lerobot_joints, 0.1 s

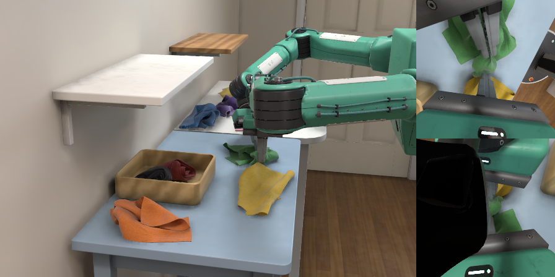R joints 93 32 -107 99 -50 55 107, 511 -12 848, -34 56 -76, 85 52 1, 2. L joints 88 29 -96 112 86 -82 -1, 498 52 837, 1 -5 -100, -100 -9 -1, 0. Torso joints 537. Base. Camera 376 1408 1328, 19 -93 -31, -98 -21 1
{"right_j1.pos": 92.8, "right_j2.pos": 32.3, "right_j3.pos": -107.0, "right_j4.pos": 99.4, "right_j5.pos": -50.1, "right_j6.pos": 55.0, "right_j7.pos": 107.1, "right_grip.pos": 2, "left_j1.pos": 88.4, "left_j2.pos": 28.9, "left_j3.pos": -95.9, "left_j4.pos": 112.1, "left_j5.pos": 85.6, "left_j6.pos": -81.6, "left_j7.pos": -1.0, "left_grip.pos": 0, "t1.pos": 536.9, "forward.pos": 0.0, "left.pos": 0.0, "turn_left.pos": 0.0}

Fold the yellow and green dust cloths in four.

{"right_j1.pos": 92.8, "right_j2.pos": 32.4, "right_j3.pos": -107.0, "right_j4.pos": 99.5, "right_j5.pos": -50.0, "right_j6.pos": 55.0, "right_j7.pos": 107.1, "right_grip.pos": 0, "left_j1.pos": 87.3, "left_j2.pos": 28.8, "left_j3.pos": -96.2, "left_j4.pos": 111.8, "left_j5.pos": 84.5, "left_j6.pos": -80.8, "left_j7.pos": -1.2, "left_grip.pos": 0, "t1.pos": 535.9, "forward.pos": -0.1, "left.pos": 0.1, "turn_left.pos": 0.0}
